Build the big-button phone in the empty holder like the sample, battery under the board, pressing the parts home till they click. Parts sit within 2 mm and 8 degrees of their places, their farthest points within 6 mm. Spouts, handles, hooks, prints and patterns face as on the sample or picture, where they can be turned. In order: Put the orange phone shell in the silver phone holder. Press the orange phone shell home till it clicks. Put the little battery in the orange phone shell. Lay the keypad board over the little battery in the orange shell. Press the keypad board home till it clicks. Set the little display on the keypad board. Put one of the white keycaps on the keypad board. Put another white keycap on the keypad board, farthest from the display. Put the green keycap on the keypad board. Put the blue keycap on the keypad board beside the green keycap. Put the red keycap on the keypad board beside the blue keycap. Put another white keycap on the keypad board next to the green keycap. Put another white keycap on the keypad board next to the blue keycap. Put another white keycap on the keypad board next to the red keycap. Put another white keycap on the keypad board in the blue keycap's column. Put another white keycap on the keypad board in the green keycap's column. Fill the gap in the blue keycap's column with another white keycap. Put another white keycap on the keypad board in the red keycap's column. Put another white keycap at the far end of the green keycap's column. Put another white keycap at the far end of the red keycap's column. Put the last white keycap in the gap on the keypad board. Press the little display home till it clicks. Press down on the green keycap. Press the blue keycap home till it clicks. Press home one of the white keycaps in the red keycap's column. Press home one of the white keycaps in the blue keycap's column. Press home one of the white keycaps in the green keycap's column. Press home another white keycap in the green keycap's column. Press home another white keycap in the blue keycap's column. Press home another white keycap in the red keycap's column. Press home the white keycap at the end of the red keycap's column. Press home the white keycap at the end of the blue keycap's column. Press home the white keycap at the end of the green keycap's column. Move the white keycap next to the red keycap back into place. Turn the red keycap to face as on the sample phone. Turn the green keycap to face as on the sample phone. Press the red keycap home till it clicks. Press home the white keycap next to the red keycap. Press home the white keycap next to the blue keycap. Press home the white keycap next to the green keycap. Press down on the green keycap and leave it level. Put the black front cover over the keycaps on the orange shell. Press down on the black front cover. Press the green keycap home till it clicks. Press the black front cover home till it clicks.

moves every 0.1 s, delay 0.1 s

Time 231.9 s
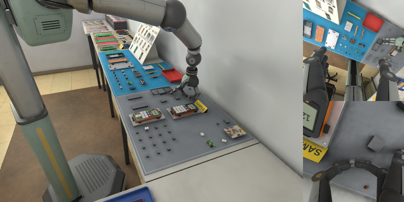C534 R552639466500600500417500556007t500485629i523599633m500510631r477597634e516524415 L484532541500600499565499424126t500576645i523426647m500426647r477426647e408450535

R498499499
hold
hold
R498497499
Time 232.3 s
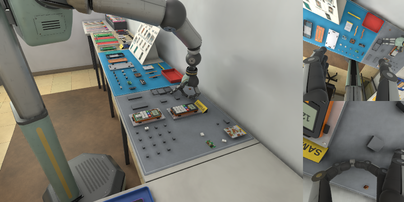C534 R552639466500600500417500556007t500485629i523599633m500509631r477596634e516524415 L484531541500600499565499424126t500576645i523426647m500426647r477426647e408450535

R498493498
R494485496500498500500
R487478491500495500500
R474477480500490500500
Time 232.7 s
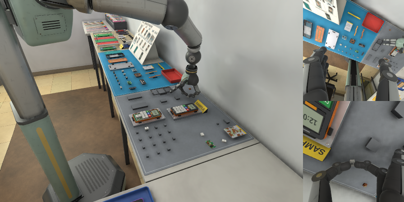C534 R550635464500600500416500554006t500485629i523599633m500509631r477596634e517522412 L484532541500600499565499424126t500576645i523426647m500426647r477426647e408450535

R462480470500484500500
R454488464500481500500e501485454
R449495461500479500500e498489458
R447498460500478500500
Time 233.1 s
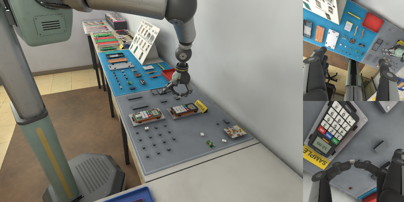C534 R534628450501600500405501532006t500485629i523599633m500509631r477596634e519514393 L484531540500600499565499424126t500576645i523426647m500426647r477426647e408450535

R448499460499479500500
R448500460499479501500
R449500460500479501500
R449500460500479500500e487498465
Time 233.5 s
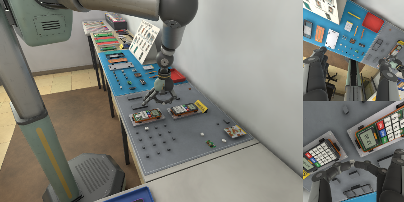C534 R511628432500600500400500499006t500485629i523599633m500509631r477596634e515512374 L484532541500600499565499424126t500576645i523426647m500426647r477426647e408451535

R449500460499479500500e487498468
R455501465499481500500e485504470
R463504470500484500500e483507473
R477505481500490501500
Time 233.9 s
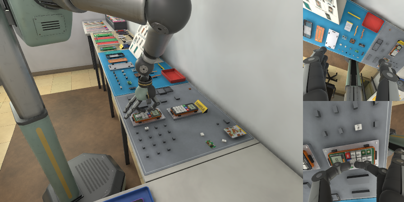C534 R491629416501600500405501469006t500485629i523599633m500509631r477596634e508513358 L484531540500600499565499424126t500576645i523426647m500426647r477426647e408451535

R488504491500496501500
R495502497
hold
R498499500500500500500
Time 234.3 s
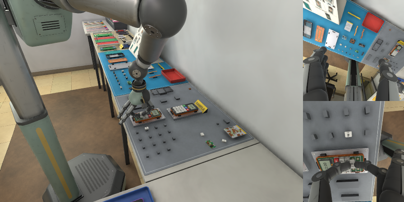C534 R486630412500600500407500463006t500485629i523599633m500509631r477596634e505514353 L484532541500600499565499424126t500576645i523426647m500426647r477426647e408451535

hold
R499500499
R499502498
R499505498
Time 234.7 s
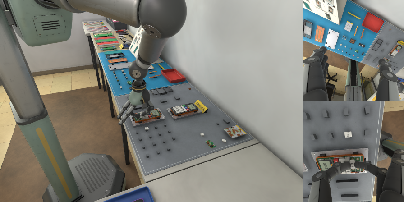C534 R486631412500600500407500463006t500485629i523599633m500509631r477596634e505514353 L484531541500600499565499424126t500576645i523426647m500426647r477426647e408451535

R499505499
R499504500
hold
hold
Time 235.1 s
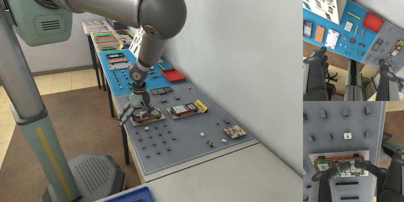C534 R486633411500600500407500463006t500485628i523599633m500509631r477596634e505514354 L484532541500600499565499424126t500576645i523426647m500426647r477426647e408451535

Rt500501500m500498499r500499501
R498500499501500500500m500499500
Rt500499500m500501500r500500499
R498499499r500500499
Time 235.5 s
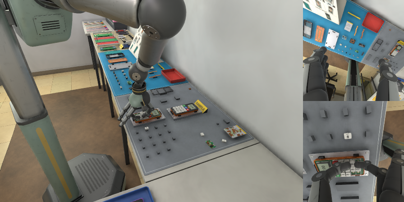C534 R486633411500600501407500463006t500485628i523599633m500509631r477595635e505514353 L484532541500600499565499424126t500576645i523426647m500426647r477426647e408451535

R499496500t500498500m500502500r500501499
R501494499m500502500
R511494496500502500500t500497500i500501499m500505500r500502499
R523495492499506500500t500493500i500502498m500509500r500503498
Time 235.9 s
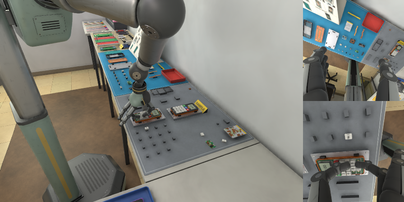C534 R487631411500600501407500464010t500483628i523599633m500511631r477596634e504514352 L484532541500600499565499424126t500576645i523426647m500426647r477426647e408451535

R540497487500510500500t500493500i500503497m500509500r500504497
R554499482500513500500t500496500r500504497
R561499479500514500500r500504497
R562498479500514499500
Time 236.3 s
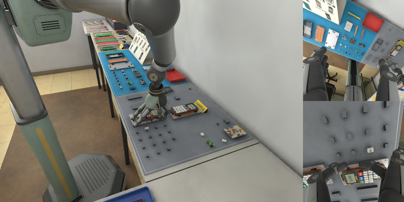C534 R507631404499600501402499479025t500478628i523598633m500520631r477601631e501511347 L484531541500600499565499424126t500576645i523426647m500426647r477426647e408451535

R562498480500515499500
R562498479500515500500
R563498479499515500500e513500517
R562499479499515499500e515501522
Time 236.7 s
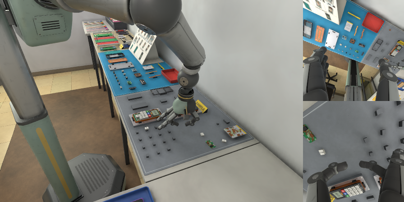C534 R536631395499600501400499502026t500477628i523598633m500521631r477603629e501510347 L484532541500600499565499424126t500576645i523426647m500426647r477426647e408451535

R563498479500515499500e518504527
R561500478499515499500
R556504482499513499500
R546510484499511499500
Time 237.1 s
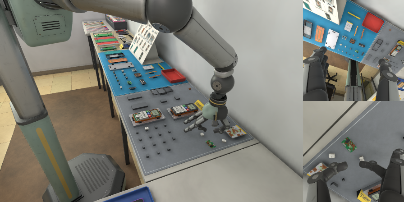C534 R563631386499600500403499524026t500477628i523598633m500521631r477603629e508512358 L484532541500600499565499424126t500576645i523426647m500426647r477426647e408451535

R530509489499507499500
R514506494500504499500
R504502497
hold
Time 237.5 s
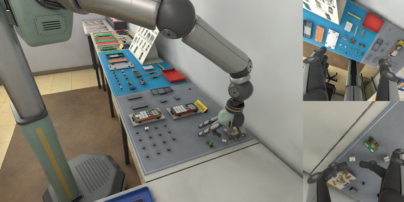C534 R575635383499600500406499534026t500477628i523598633m500521631r477603629e513518372 L484532541500600499565499424126t500576645i523426647m500426647r477426647e408451535

hold
R498499500
R498500500t500503501i500505496m500498500
R498504500499501500500t500506501m500495500
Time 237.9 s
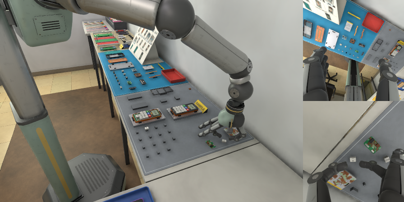C534 R575635382500600500406500533026t500477628i523598633m500521631r477603629e513519372 L484531541500600499565499424126t500576645i523426647m500426647r477426647e408450535

R498507499499502499500t500506500m500495500
R497507499500502499500m500495500
R497504499t500503500m500495500
R498501500m500495500
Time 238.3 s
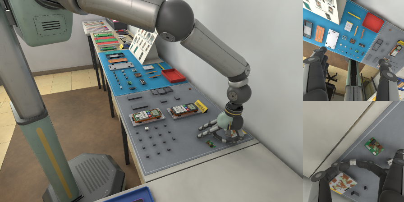C534 R575639382500600500407500536015t500483629i523601630m500515631r477603629e513521373 L484532541500600499565499424126t500576645i523426647m500426647r477426647e408451535

Rt500503500m500495500
Rt500499499m500499499
Rt500500499i500499500m500498499r500497502
Ri500499501m500498498r500495504
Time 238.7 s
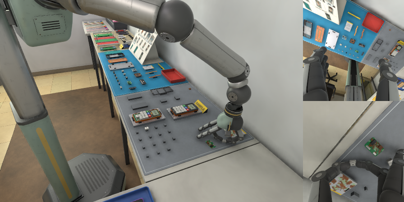C534 R575639382500600500407500536011t500483629i523601630m500512631r477603629e513521373 L484531541500600499565499424126t500576645i523426647m500426647r477426647e408451535

Rt500502499i500499501m500498499r500495504
hold
Ri500499500r500497503
Rt500501500
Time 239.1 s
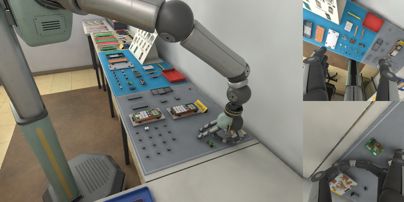C534 R575639382500600500407500536010t500484628i523599632m500512630r477597633e513521373 L484532541500600499565499424126t500576645i523426647m500426647r477426647e408451535

Ri500499501
Ri500497502r500499500
R498497500r500501499
R497493500i500498501r500499500
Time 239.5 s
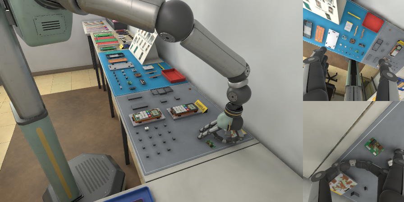C534 R575639382500600500407500536010t500484629i523596634m500511630r477596634e513521373 L484532541500600499565499424126t500576645i523426647m500426647r477426647e408451535

R492485503500502500500i500499501r500499501
R483478507500504500500
R467476512500508500500r500499501
R452480518500511500500
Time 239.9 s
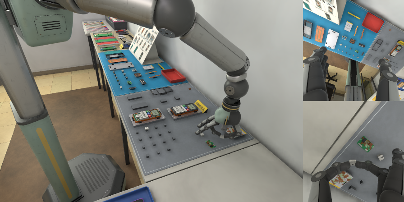C534 R570632384501600500408501540010t500484629i523595635m500511630r477596635e512516367 L484532541500600499565499424126t500576645i523426647m500426647r477426647e408451535

R443487522500514500500
R439495525501515501500
R437499526501515501500
R437500526500515501500
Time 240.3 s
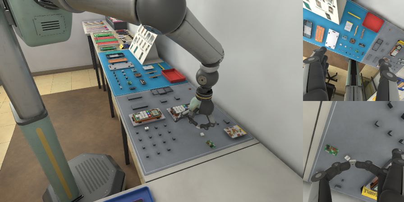C534 R545628394501600500419501558010t500484629i523595636m500511630r477595635e504511351 L484531541500600499565499424126t500576645i523426647m500426647r477426647e408451535

R437500526500516501500
R437500525501516501500t500502499e500498499
R436499524501516500500e502500504
R437499525501515500500
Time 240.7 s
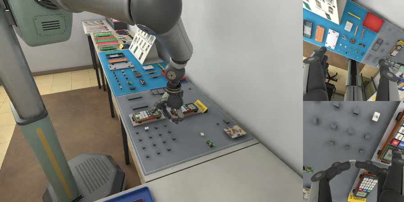C534 R518628404501600500435501576010t500484629i523595636m500511630r477595635e501510347 L484532541500600499565499424126t500576645i523426647m500426647r477426647e408451535

R436500525500515501500
R438500525500516501500
R445502522500514501500
R454504517500511500500
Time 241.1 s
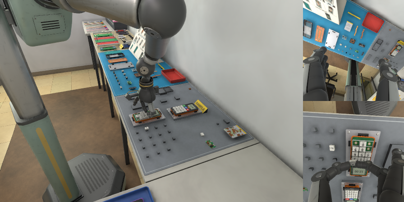C534 R491628415500600500454501589010t500484629i523595636m500512630r477595635e505514353 L484532541500600499565499424126t500576645i523426647m500426647r477426647e408450535

R469505512501508500500
R484504506
R493502502500502501500
R498500500
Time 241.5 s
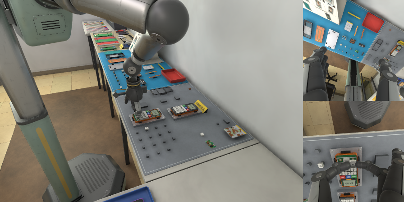C534 R480630419500600500463500593010t500484629i523595636m500512630r477595635e508519361 L484532541500600499565499424126t500576645i523426647m500426647r477426647e408450535

R500500500500500500500
hold
hold
R499502500
R500504500
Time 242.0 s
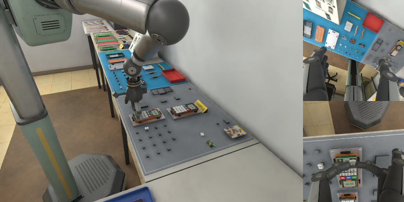C534 R480631419500600500463500593010t500484629i523595636m500512630r477595635e508520361 L484532541500600499565499424126t500576645i523426647m500426647r477426647e408450535

R500505500
R499504500
hold
hold
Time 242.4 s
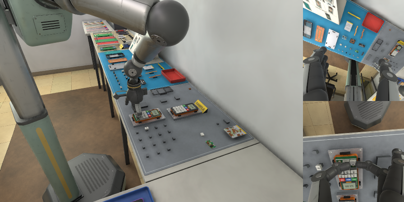C534 R481633419500600500463500593010t500484628i523595636m500512631r477595635e509521362 L484532541500600499565499424126t500576645i523426647m500426647r477426647e408450535

hold
R498500500500500499500t500501500
Rt500500501m500499500
R498500500501500499500t500499500m500501500
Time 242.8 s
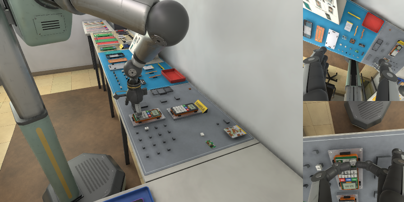C534 R480633419501600500463500593010t500485628i523595636m500512631r477595635e509521362 L484532541500600499565499424126t500576645i523426647m500426647r477426647e408450535

hold
R499497499500499500500t500498500m500502500e502496502
R500494499500498500500m500502500
R501494496500491500500t500496501i500502498m500505500r500502498
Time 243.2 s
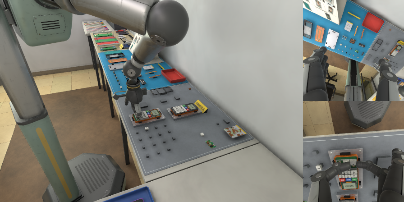C534 R480632419501600500462500593012t500484628i523595636m500513631r477595635e509520362 L484532541500600499565499424126t500576645i523426647m500426647r477426647e408451535

R504495491500482500500t500494501i500505496m500507500r500505496
R508497485499470500500i500506495r500506495
R511499480499460500500i500505496r500505496
R513499478500454500500i500504497
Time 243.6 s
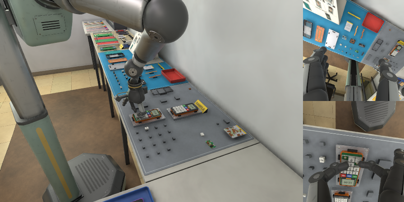C534 R483631415501600500439500579023t500479628i523599632m500519631r477599632e506517357 L484532541500600499565499424126t500576645i523426647m500426647r477426647e408451535

R513499477500452500500r500502498
R513499477499451499500
R513499477499451499500
R511501479499456500500
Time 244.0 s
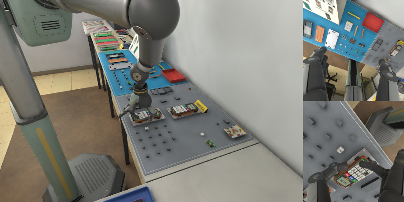C534 R489631405500600500402500519026t500477629i523603629m500521631r477602630e500513346 L484531540500600499565499424126t500576645i523426647m500426647r477426647e408451535

R509503483499464500500
R506503489500476499500
R502503495500488499500
R500502497500495500500
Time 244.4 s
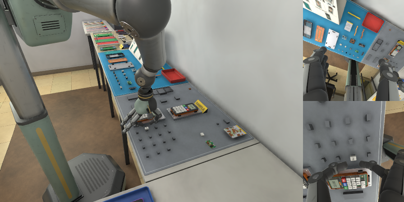C534 R494632398500600500406500466026t500477629i523603629m500521631r477602629e495510340 L484532541500600499565499424126t500576645i523426647m500426647r477426647e408451535

hold
hold
hold
R497504501t500504500m500496500
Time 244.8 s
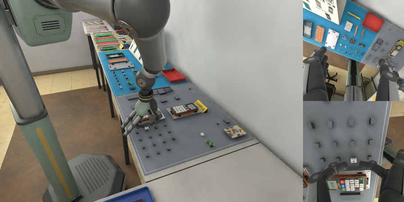C534 R494633397500600500407500462026t500477629i523603629m500521631r477602629e495510340 L484532541500600499565499424126t500576645i523426647m500426647r477426647e408451535

R496509501t500506500m500495500
R497508500m500495500
R498505500m500495500
Rt500503500m500495500
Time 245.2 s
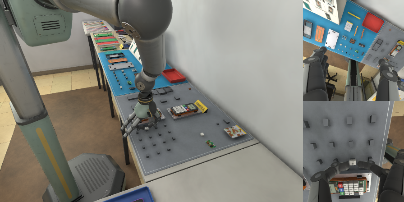C534 R493636397500600500407500462016t500482629i523603629m500516631r477602629e496511342 L484532541500600499565499424126t500576645i523426647m500426647r477426647e408451535

Rm500495500
R499499500t500503500m500495500
Rt500500499i500499501m500498498r500499501
Ri500498502r500497503
Ri500497502r500496503
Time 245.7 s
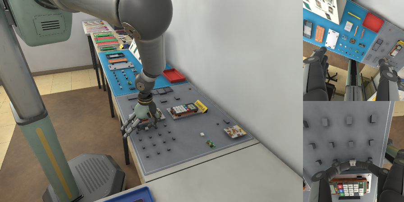C534 R493636397500600500407500462011t500483629i523602630m500512631r477602629e497512342 L484531541500600499565499424126t500576645i523426647m500426647r477426647e408451535

Rt500501499i500497502m500498499r500495504
Ri500498502m500498500r500496503
Ri500496503r500497502
Rr500498502
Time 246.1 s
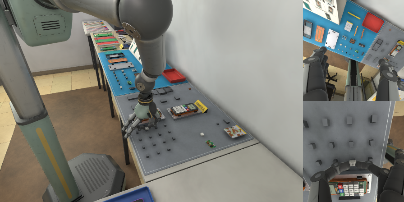C534 R493636397500600500407500462011t500483628i523599632m500512630r477597633e497512342 L484532541500600499565499424126t500576645i523426647m500426647r477426647e408451535

Ri500498502
R499496500i500499501
R498492501500502500500
R496486503500509500500i500501499m500498499
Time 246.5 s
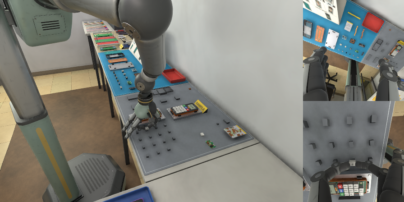C534 R493636397500600500407500462011t500483628i523596635m500511630r477596635e496511342 L484532541500600499565499424126t500576645i523426647m500426647r477426647e408451535

R495482506500518500500t500502500i500501499
R492486509500530500500i500500499
R490492512500541500500i500499501
R489497514500546500500
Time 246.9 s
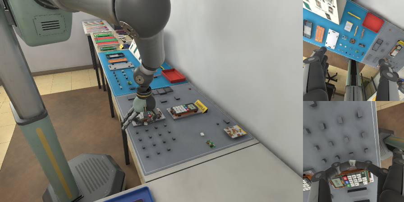C534 R491630400500600500401500489010t500483629i523596635m500511630r477595635e496510341 L484531541500600499565499424126t500576645i523426647m500426647r477426647e408451535

R489499516500548500500e515504516
R489499516500549500500
R490499515500549500500i500501499
R488501512500544501500
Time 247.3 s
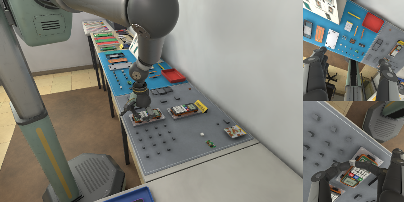C534 R488629406501600500418501557010t500483629i523595635m500511630r477595635e501512347 L484532541500600499565499424126t500576645i523426647m500426647r477426647e408451535

R491501511501536500500
R494502507501524500500t500502499i500499500
R496502503500513500500
R498501501
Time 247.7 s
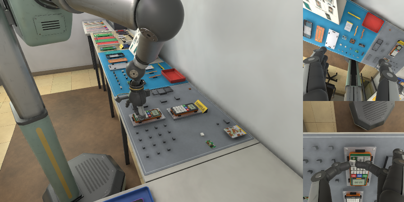C534 R484630411500600500459500591010t500483629i523596635m500511630r477595635e504515352 L484532541500600499565499424126t500576645i523426647m500426647r477426647e408451535

hold
hold
hold
R498502500
R497505500
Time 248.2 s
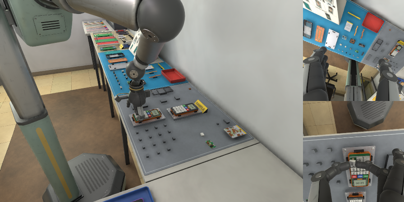C534 R484631411500600500463500593010t500483629i523595635m500511630r477595635e504516352 L484532541500600499565499424126t500576645i523426647m500426647r477426647e408451535

R497505500
R498503500
R499501500
hold
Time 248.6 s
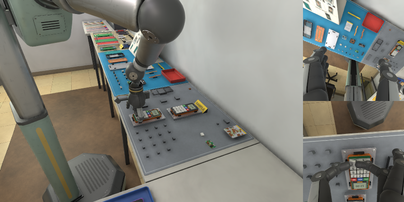C534 R483633411500600500463500593010t500483629i523595635m500511630r477595635e504517353 L484532541500600499565499424126t500576645i523426647m500426647r477426647e408451535

hold
Rt500501499m500499500
R499500500500500501500t500500499m500499500
Rt500499500m500501500
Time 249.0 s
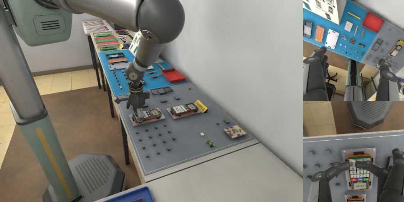C534 R483633411500600500463500593010t500483629i523595635m500511630r477595635e504517353 L484532541500600499565499424126t500576645i523426647m500426647r477426647e408451535

Rt500499500
R499497500t500498500m500502500
R501493499500498499500m500503500
R507493498500492500500t500495500i500502499m500507501r500502498
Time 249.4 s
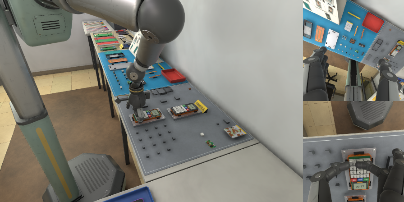C534 R483633411499600500463500593012t500482629i523595635m500512629r477595635e504516353 L484532541500600499565499424126t500576645i523426647m500426647r477426647e408451535

R514495496500484500500t500495500i500505497m500508501r500504496
R526497493499471500500t500497500i500506496r500506495
R536498489499460501500i500504496
R541499488499455501500r500503497
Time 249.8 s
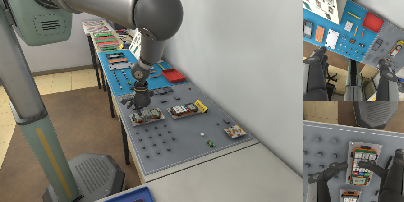C534 R490631409499600499440500580024t500478629i523600632m500519630r477599632e503514350 L484531541500600499565499424126t500576645i523426647m500426647r477426647e408451535

R543499488499453501500i500502498r500502499
R544499488499451500500i500502498e503494503
R544498488499450500500
R543498488498451500500
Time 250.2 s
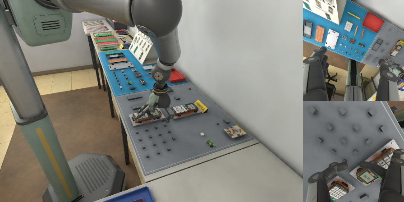C534 R510631404498600497402499521025t500477629i523599633m500520630r477603629e502511348 L484531541500600499565499424126t500576645i523426647m500426647r477426647e408450535

R544499487498451500500i500503498
R543499487498451499500
R543498487498450499500i500504496
R544498487498450499500i500503497
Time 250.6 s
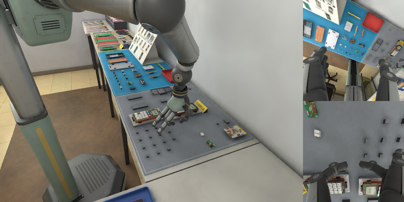C534 R530631398500600495414498450025t500477629i523599632m500520630r477603629e504511351 L484532541500600499565499424126t500576645i523426647m500426647r477426647e408450535

R543500488499452498500e508497511
R537505489499458498500e510500515
R531509491499465498500
R518510494499477499500
